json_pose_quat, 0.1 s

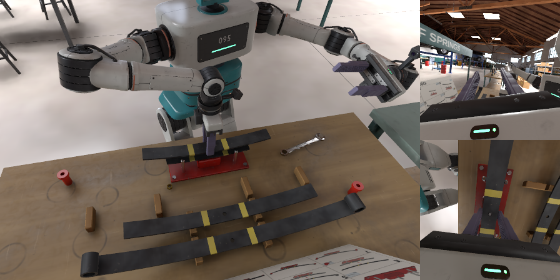R 343 -180 93, 0 0 -100, 95 -32 0, 45. L 546 82 392, -13 -96 25, -94 20 28, 62. Base. Camera 795 -484 743, -54 37 -75, 54 84 3
{"right": {"position": [0.343, -0.180, 0.093], "rotation": [0.000, -0.813, -0.582, 0.001], "gripper": 0.045}, "left": {"position": [0.546, 0.082, 0.392], "rotation": [0.663, 0.466, -0.398, 0.430], "gripper": 0.062}, "base": [0.000, 0.000, 0.000]}

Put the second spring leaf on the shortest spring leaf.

{"right": {"position": [0.344, -0.180, 0.091], "gripper": 0.035}}
